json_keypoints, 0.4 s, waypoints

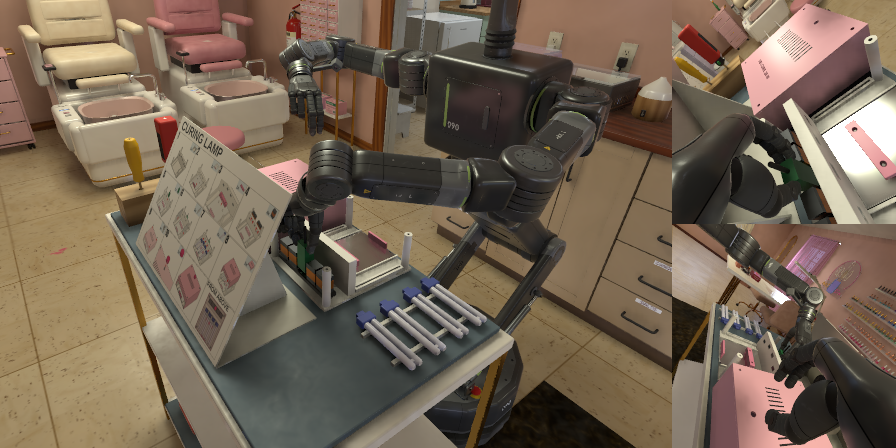R 374 -236 204, 19 38 -91, 40 81 42, 33, tips 15 23 124, 24 71 126, 6 71 125, -10 40 66, -21 39 60. L 586 25 100, -1 0 -100, 3 100 0, 22, tips 15 -28 124, 25 -65 125, 9 -65 125, -10 -43 56, -22 -42 51. Base. Camera 979 609 577, -53 -66 -53, -79 62 2
{"right": {"points": [351.7, -281.6, 312.2, 363.8, -257.4, 192.4, 385.0, -214.5, 214.8], "thumb": [15.2, 23.0, 124.4], "index": [24.1, 70.7, 125.5], "middle": [6.1, 71.0, 125.2], "ring": [-9.8, 39.9, 66.4], "little": [-21.3, 39.4, 59.6]}, "left": {"points": [586.7, 25.4, 220.1, 586.3, 45.8, 100.0, 585.0, 4.3, 100.1], "thumb": [15.3, -28.4, 124.1], "index": [24.8, -64.7, 125.1], "middle": [8.6, -65.2, 124.9], "ring": [-10.5, -42.6, 55.8], "little": [-22.0, -41.7, 51.1]}, "base": [0.0, 0.0, 0.000]}

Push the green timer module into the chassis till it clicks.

{"right": {"points": [351.5, -281.7, 312.3, 363.6, -257.5, 192.5, 384.8, -214.7, 214.9], "thumb": [15.3, 23.7, 124.6], "middle": [6.1, 71.1, 125.2], "ring": [-9.9, 40.3, 65.9], "little": [-20.9, 39.4, 59.2]}, "left": {"points": [586.4, 25.0, 204.6, 585.7, 38.2, 84.6, 584.8, 11.5, 84.6], "thumb": [20.4, -68.1, 105.4], "index": [20.9, -45.3, 117.9], "middle": [5.7, -45.4, 115.8], "ring": [-10.7, -42.8, 55.4], "little": [-21.4, -41.2, 51.5]}}
